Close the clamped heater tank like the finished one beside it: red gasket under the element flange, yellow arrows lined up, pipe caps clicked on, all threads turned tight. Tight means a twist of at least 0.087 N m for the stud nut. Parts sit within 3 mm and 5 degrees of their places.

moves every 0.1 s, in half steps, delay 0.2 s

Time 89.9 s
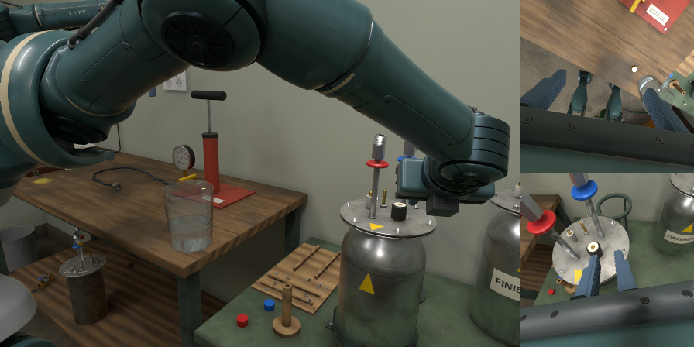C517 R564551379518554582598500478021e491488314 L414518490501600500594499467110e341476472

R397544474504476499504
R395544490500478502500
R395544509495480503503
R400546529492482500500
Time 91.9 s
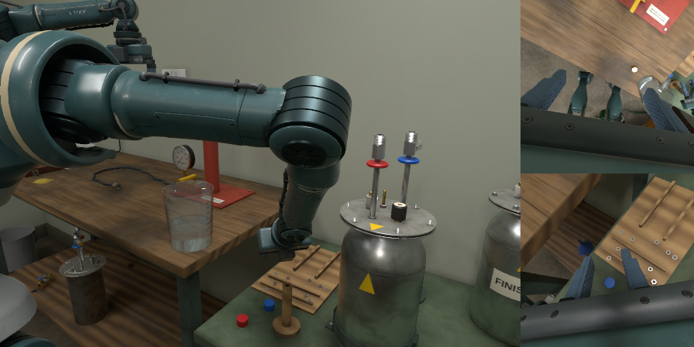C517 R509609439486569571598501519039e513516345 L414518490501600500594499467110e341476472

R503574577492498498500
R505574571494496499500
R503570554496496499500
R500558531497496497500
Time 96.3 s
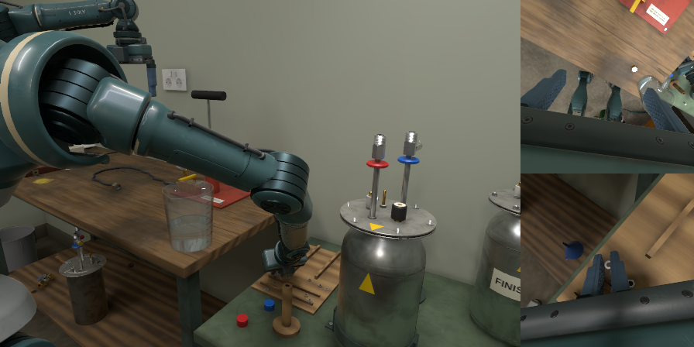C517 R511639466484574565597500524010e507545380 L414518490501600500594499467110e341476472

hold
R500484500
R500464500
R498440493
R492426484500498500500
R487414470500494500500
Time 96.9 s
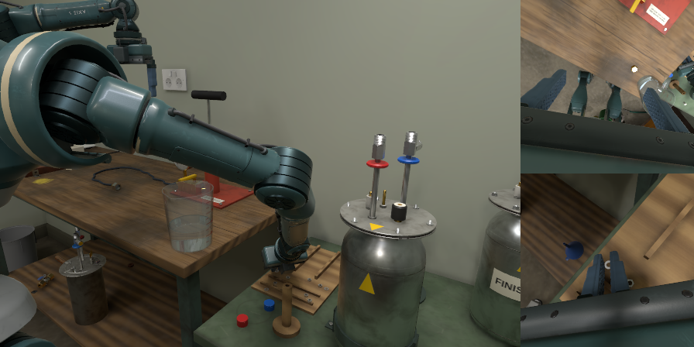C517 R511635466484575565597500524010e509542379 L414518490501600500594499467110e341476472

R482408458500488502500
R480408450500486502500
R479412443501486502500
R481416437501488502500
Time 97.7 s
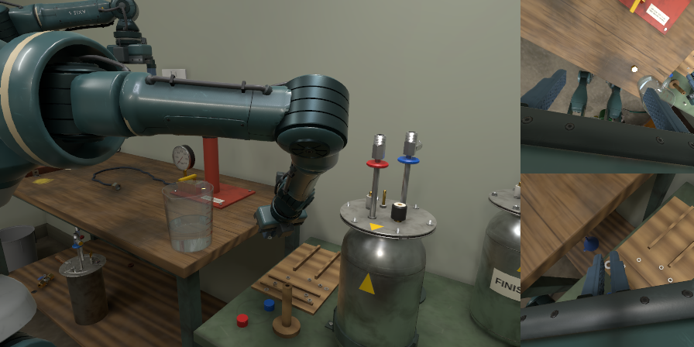C517 R505599447476574563593500536010e514515351 L414518490501600500594499467110e341476472

R509428424500504500500
R517432422500512502500
R524436419498516501500
R531440419498520500500
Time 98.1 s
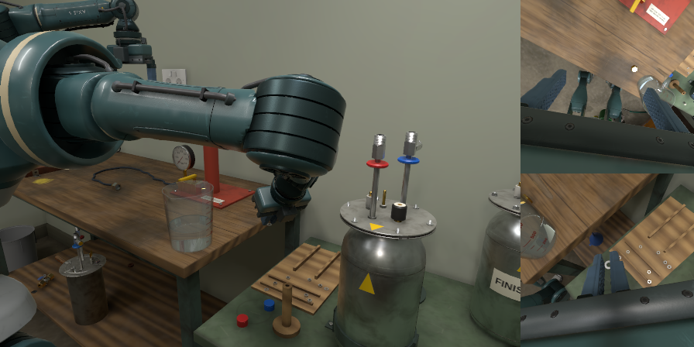C517 R504583430476574563593499537010e505515327 L414518490501600500594499467110e341476472

R539444419500524500500
R547448421500528500500
R554452423500530500500e436496449
R562456425500532500500e442500459
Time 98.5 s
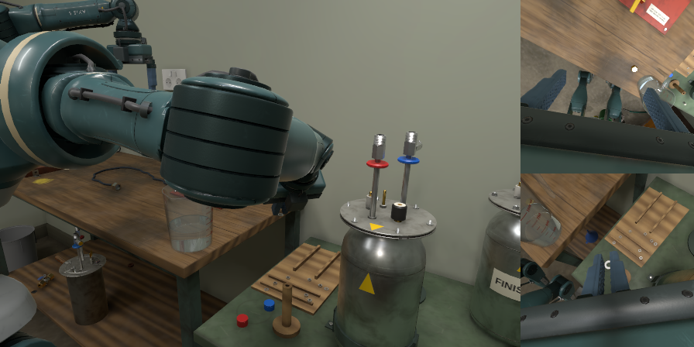C517 R511569412485574565598500522010e490514309 L414518490501600500594499467110e341476472

R572460427500532500500e454502470
R580466435500530500500
R588472444500530500500
R596482454498526500500
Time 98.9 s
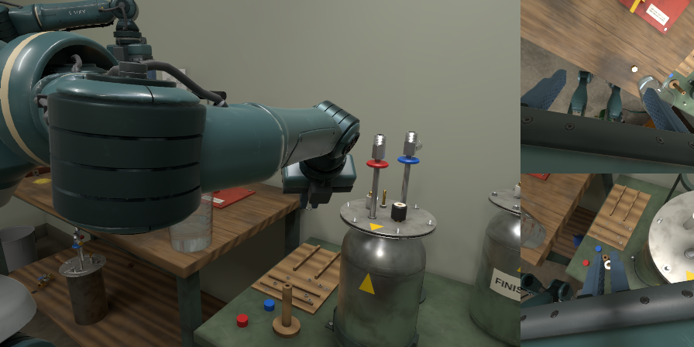C517 R524559396501574567600500499010e478513300 L414518490501600500594499467110e341475472

R602490464498520500500e529504517
R599504475500516500500
R590518485500514500500
R562528493499510498500
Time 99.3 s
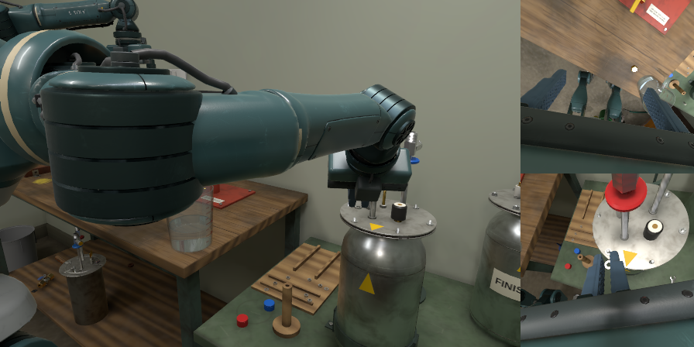C517 R544555385513574565598500480010e480513301 L414518490501600500594499467110e341476472

R533532498499506498500
R512520501
R502508500
hold
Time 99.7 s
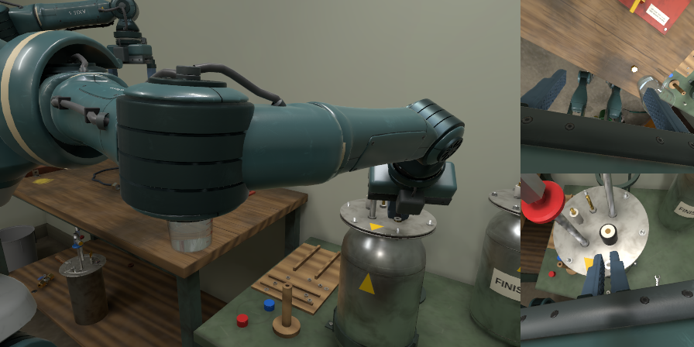C517 R558560383518574564596500473010e486514306 L414518490501600500594499467110e341476472

hold
R496506499
R495514497
R497520497
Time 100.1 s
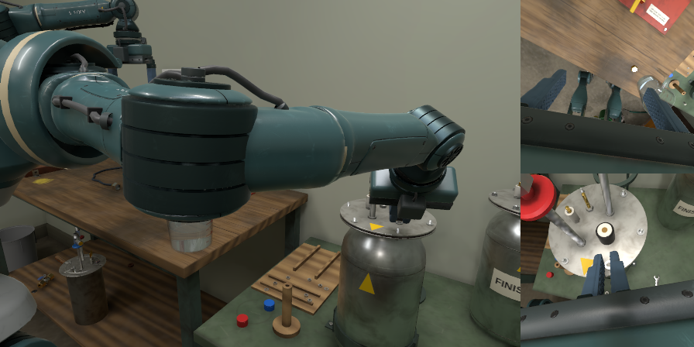C517 R559561383519574564596500472010e487514306 L414518490501600500594499467110e341476472

R499520498
hold
R500516498
hold
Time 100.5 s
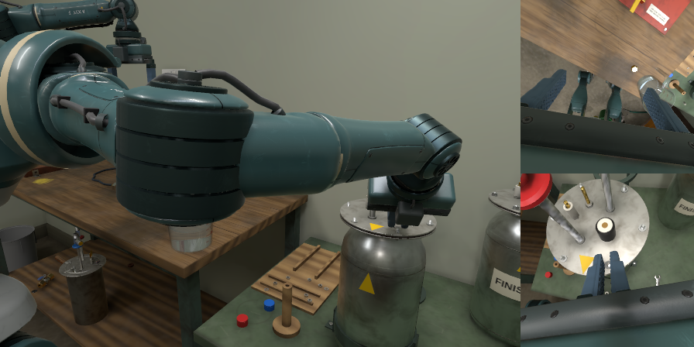C517 R558563383519574565596499472010e486515305 L414518490501600500594499467110e341475472

hold
R500504500
R500492500
R500478502
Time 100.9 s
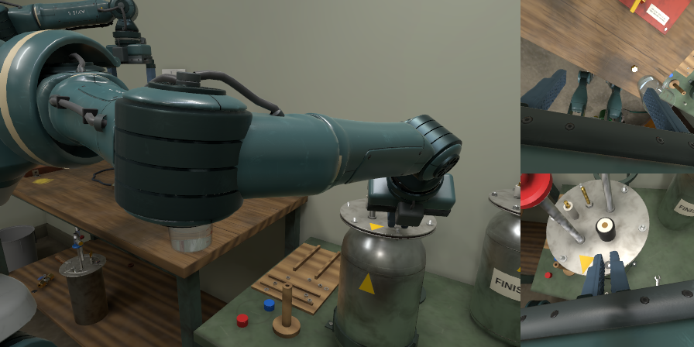C517 R558563383519573565596499472010e486515305 L414518490501600500594499467110e341476472

R498474500
R500484500
hold
R500500500
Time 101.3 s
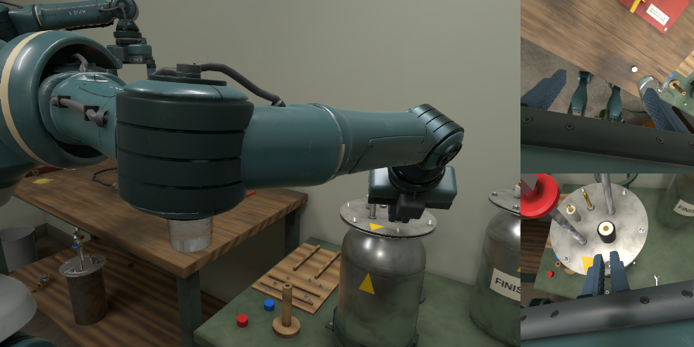C517 R558560382519574564596500472010e486513305 L414518490501600500594499467110e341476472

hold
hold
hold
R500506500
R500514498e498514500
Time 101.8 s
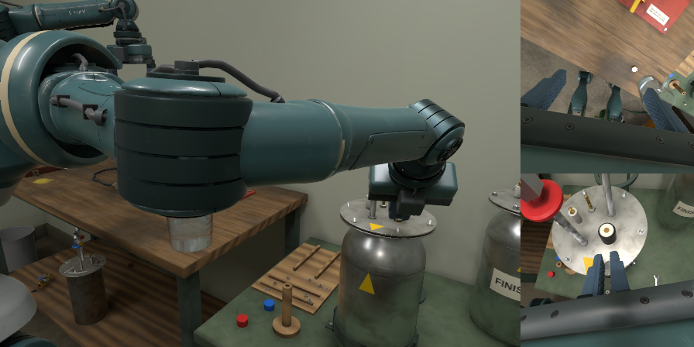C517 R558559383519574564596500472010e486513305 L414518490501600500594499467110e341476472

R500518498e500510500
R500518498e500504500
R500518500e503506503
R500516500
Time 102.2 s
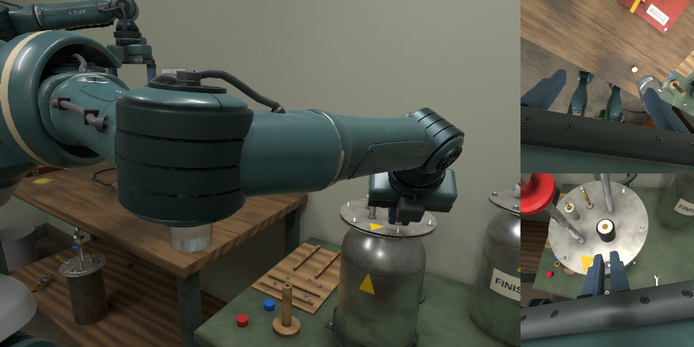C517 R558562382518574564596500472010e486515305 L414518490501600500594499467110e341476472

R500512500
hold
hold
R500502500500500500510
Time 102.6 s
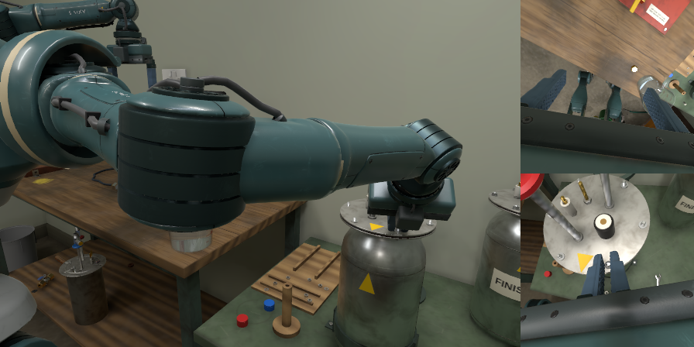C517 R558564382519574564596500472010e486515305 L414518490501600500594499467110e341475472

R500502500500500500508
hold
hold
R500494500
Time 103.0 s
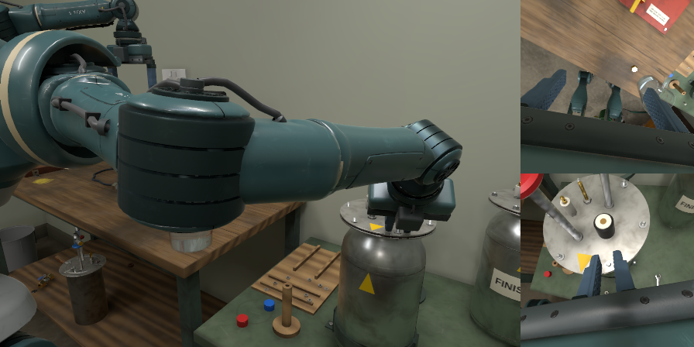C517 R558565382519574564596500472018e486516305 L414518490501600500594499467110e341476472

R500480500
R500476500
hold
hold
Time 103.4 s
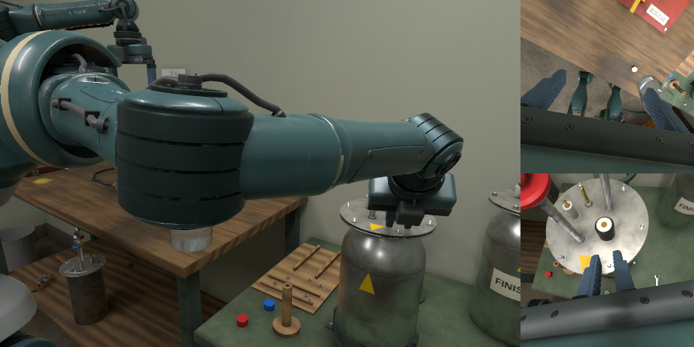C517 R558562382519574564596500472018e486515305 L414518490501600500594499467110e341476472

hold
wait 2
Re504480501
Re505460505
Re505454505
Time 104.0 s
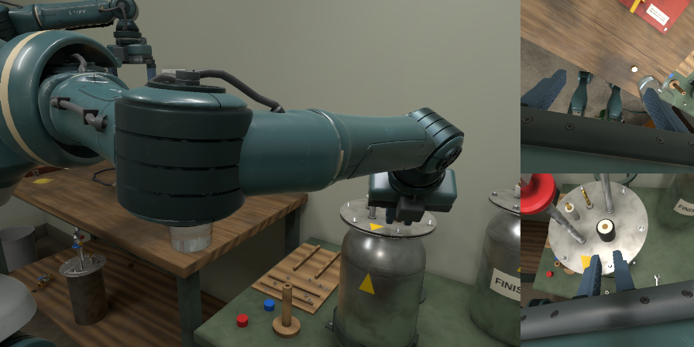C517 R558561382519574564596500472018e486514305 L414518490501600500594499467110e341476472

R500500500e506458508
Re508462510
R500500498e504460509
R499500498e505460512
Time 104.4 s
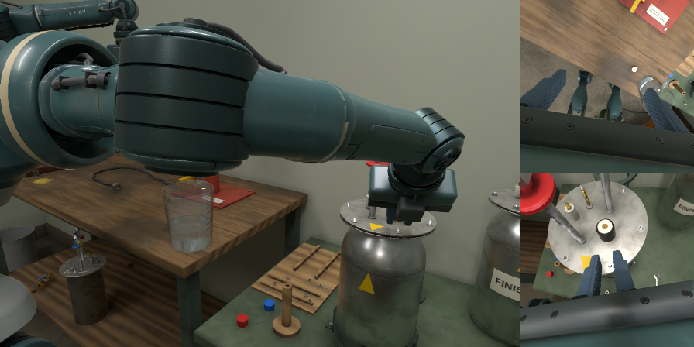C517 R558561382519574564596500472018e487506306 L414518490501600500594499467110e341476472

R499500498500500502500e504472509
R500500500e503488505
R500502500500500500500
R500502500
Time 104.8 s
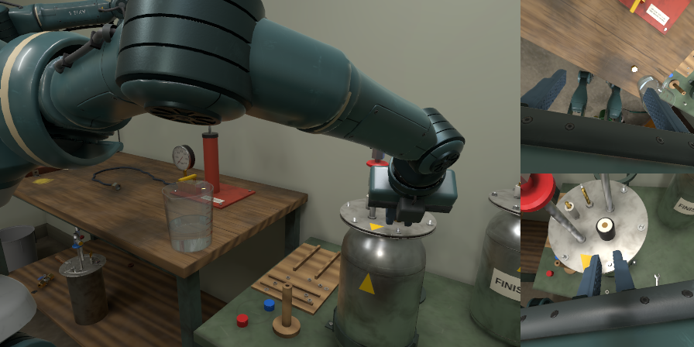C517 R558561382518574564596500472018e488498308 L414518490501600500594499467110e341476472

R500500500
hold
R491492504
R477478511502500499500
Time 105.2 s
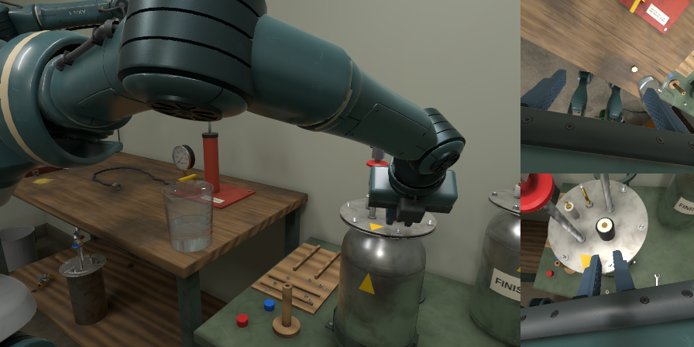C517 R558561382518574564596500472018e488497308 L414518490501600500594499467110e341476472

R452472521504500499500
R428478532504498499503
R413488542504496499500
R408496547504494499505
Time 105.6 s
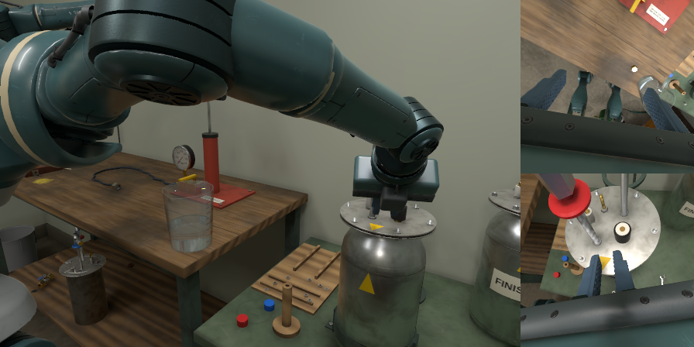C517 R550557386519573566596500473018e485495307 L414518490501600500594499467110e341476472

R411508552506492500500
R415520559508490500505
R426534564508490500500
R440550567511490499504
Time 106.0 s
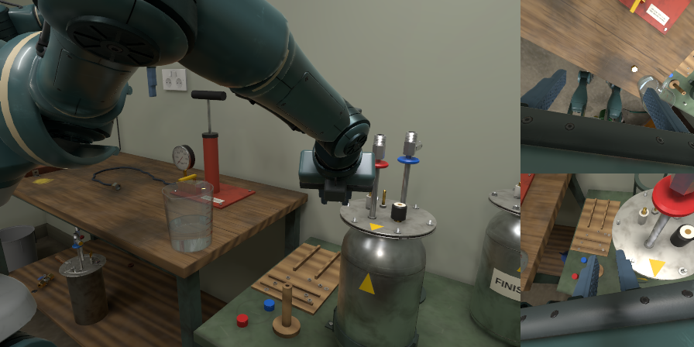C517 R531557396517571569597500477029e479488305 L414518490501600500594499467110e341476472

R454562567511492499500
R465570565509494498503
R473572565509500498500
R478574565509506498503
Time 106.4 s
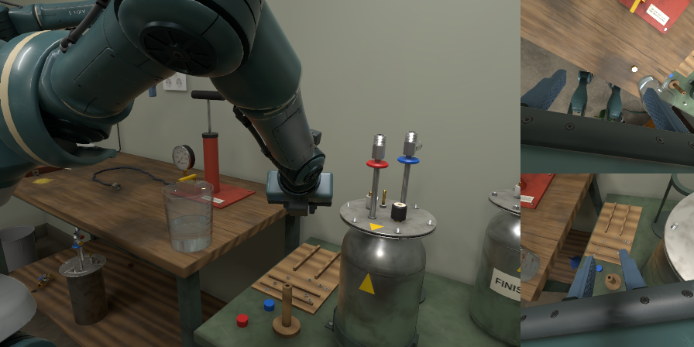C517 R519569411513565575599500483037e488490311 L414518490501600500594499467110e341476472

R476576562508510500500
R476576562506512500500
R477578558505514497500
R476580556505516497500
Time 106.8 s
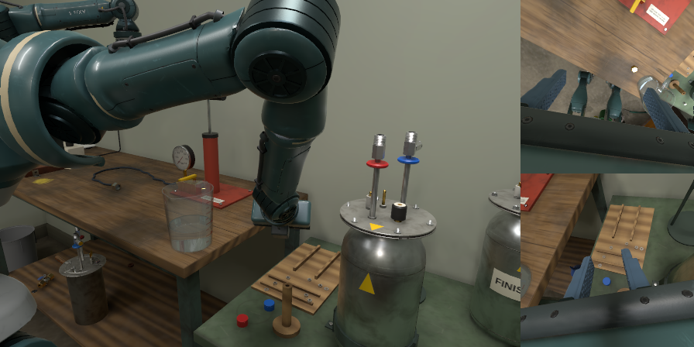C517 R514586425516561578598501479040e505495330 L414518490501600500594499467110e341475472

R478580554507516498500
R479582552507514498500
R478586546505514497500
R480588540505514497500
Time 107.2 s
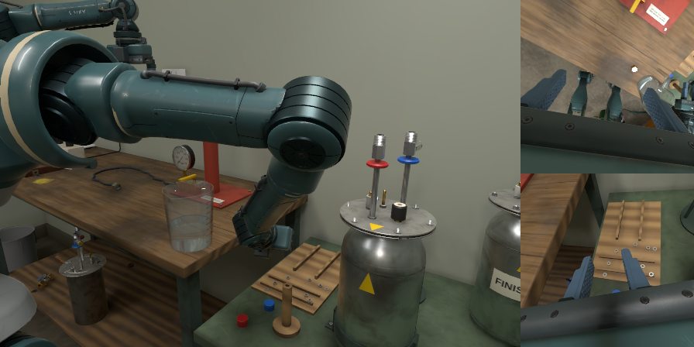C517 R509604438526557578595500468040e512516344 L414518490501600500594499467110e341476472

R484590533505512497500
R487588526505510497500
R492574516504506499500
R496554507504504499500
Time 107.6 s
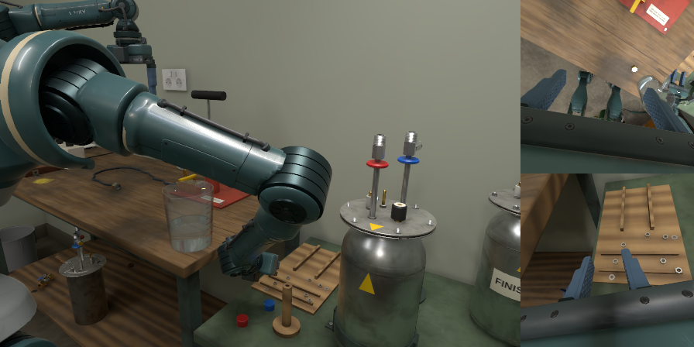C517 R505623446535553577591500459040e510538356 L414518490501600500594499467110e341476472

R498530501
R498512500
hold
hold
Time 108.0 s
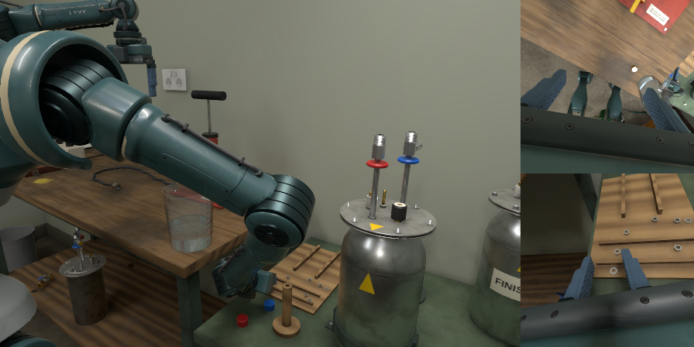C517 R505634447538551577590500456040e506549361 L414518490501600500594499467110e341476472

R500500500500500500475
R502502500
R502506500
R502510500
R502512500
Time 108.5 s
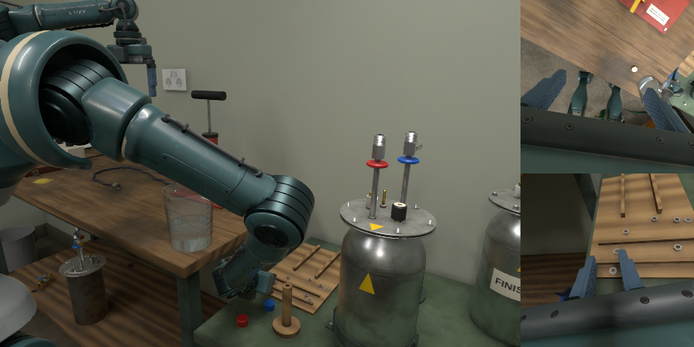C517 R505634447538551577590500456026e506549361 L414518490501600500594499467110e341476472

R502514499
R502516499
R502518500
R500520500
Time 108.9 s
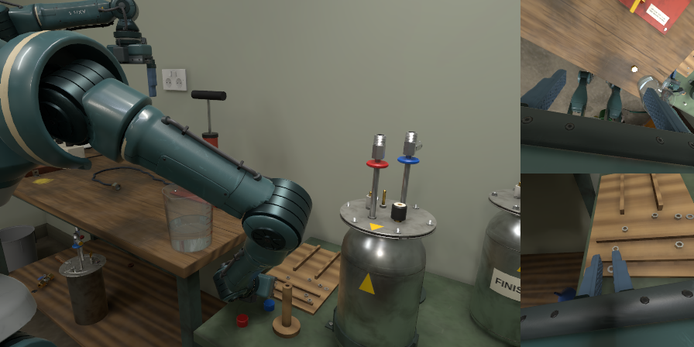C517 R505636447538551577590500456015e505551362 L414518490501600500594499467110e341476472

R498514500
hold
hold
hold
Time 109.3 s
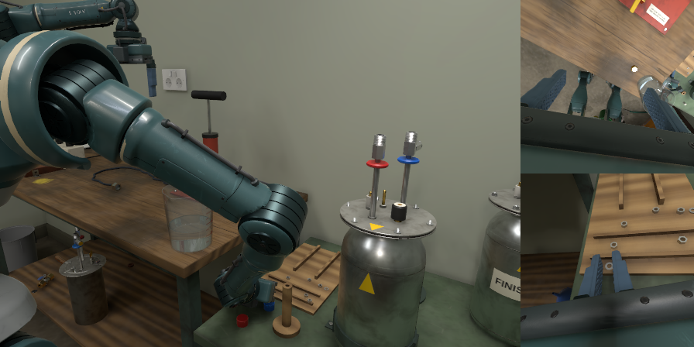C517 R505639448538551577590500456015e504553362 L414518490501600500594499467110e341475472

R501502496
R501500496
R501498496
hold
R500502498
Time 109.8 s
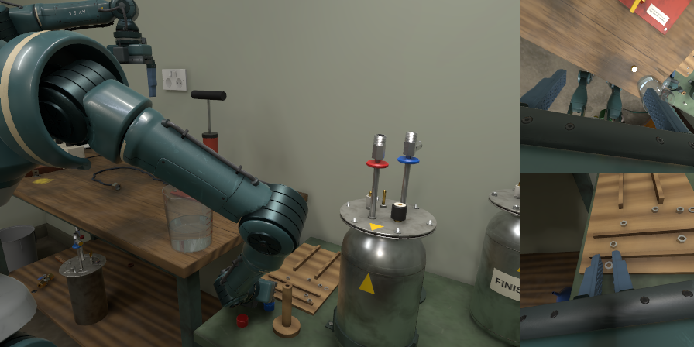C517 R505639447538551577590500456015e504553362 L414518490501600500594499467110e341476472

hold
R500504500500500502485
hold
R500504498498500500500
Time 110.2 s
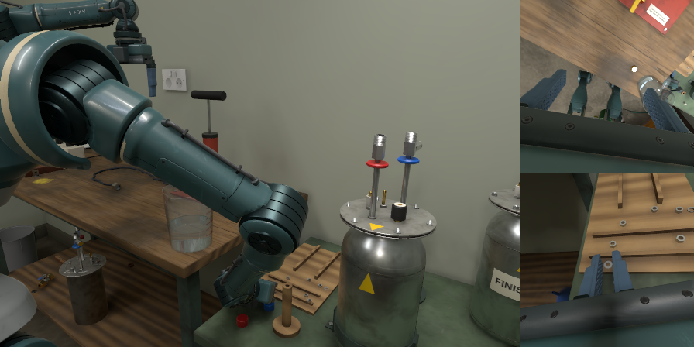C517 R506639447538551577590500456015e504553362 L414518490501600500594499467110e341476472

hold
hold
hold
R498500500
R498496500500500500510
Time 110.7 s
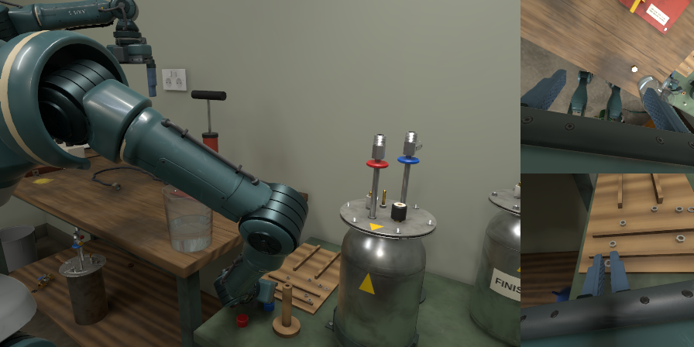C517 R506639447538551577590500456010e504553362 L414518490501600500594499467110e341476472

R500496500500500500506
hold
hold
hold
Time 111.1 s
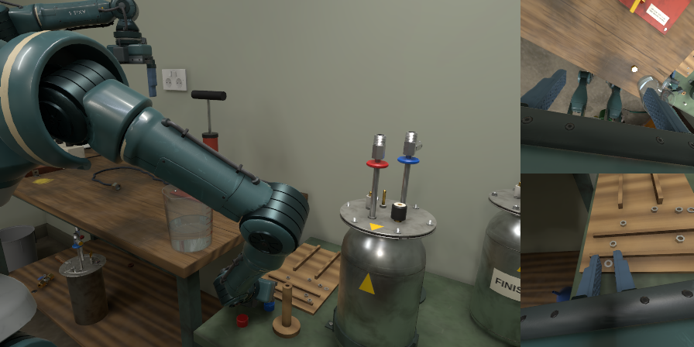C517 R505639447538552577590500456016e504552362 L414518490501600500594499467110e341476472

R501500502
R503500505
R501504504
R500506502
R500504500
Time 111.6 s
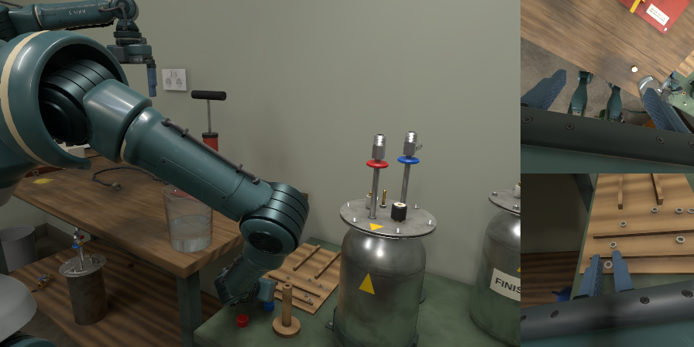C517 R506639447538552577590500456016e504552362 L414518490501600500594499467110e341476472

Re502498507
hold
R500504500500500500484
hold
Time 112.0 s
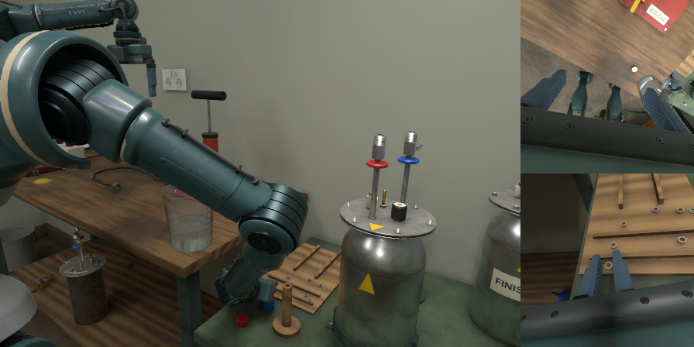C517 R506639448538551577590500456016e504553363 L414518490501600500594499467110e341476472

hold
hold
hold
hold
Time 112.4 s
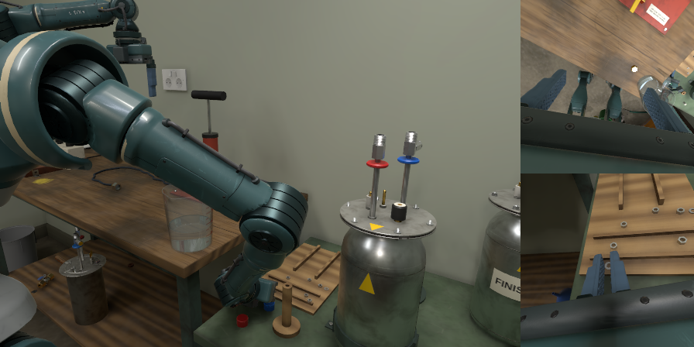C517 R506639448538551577590500456010e504553363 L414518490501600500594499467110e341476472

R500486498498500501500
R504466499498502501500
R515442508500506500500
R526430513500510498500
R540420520500514498500
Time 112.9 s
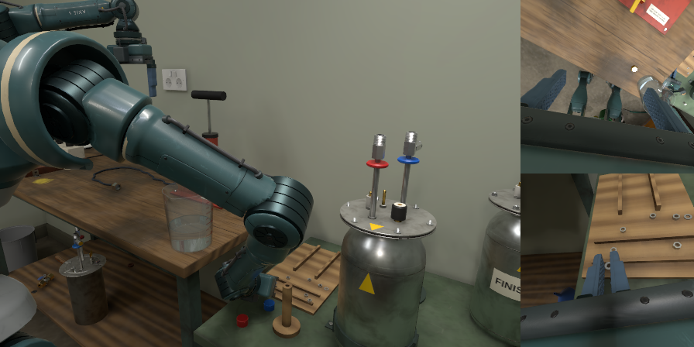C517 R506635448539552576589500455010e506550362 L414518490501600500594499467110e341476472

R552416523500514500500
R555414520500514500500
R554414516500514500500
R552412507500518500500
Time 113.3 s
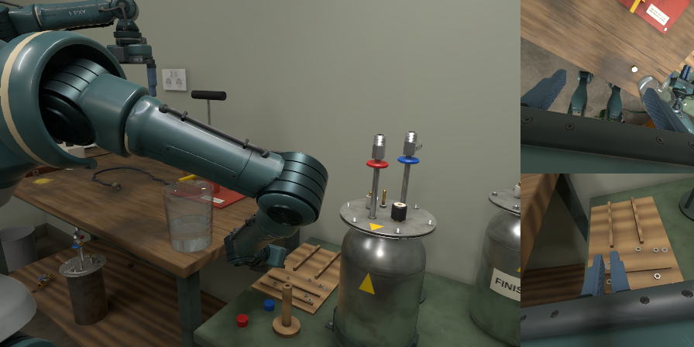C517 R515617452546552572584500446010e510541360 L414518490501600500594499467110e341476472

R546406497500522500500
R535404484500526500500
R526406469500530500500
R517408457500532498500
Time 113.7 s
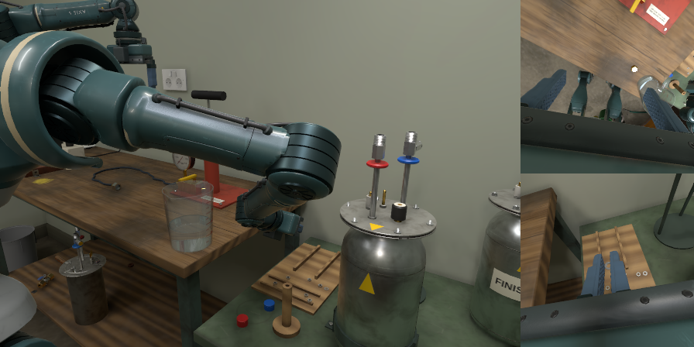C517 R526597452556552565576500435010e513530356 L414518490501600500594499467110e341476472

R511410447500534498500
R509414440500536500500
R510418435500538500500
R516424428500538498500
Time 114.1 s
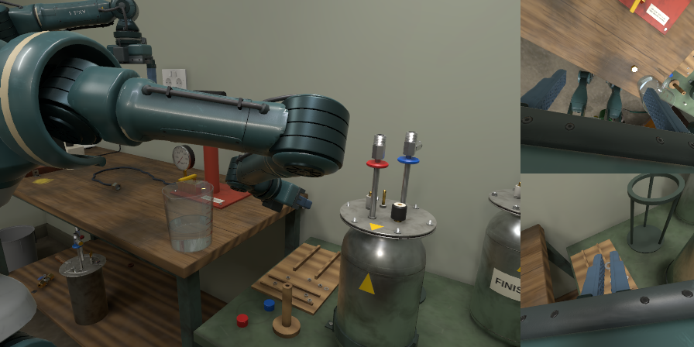C517 R529577442570552550558500419010e514520351 L414518490501600500594499467110e341476472

R525428426500536498500
R540436423500536500500
R552450424500534500500
R559476430500532500500
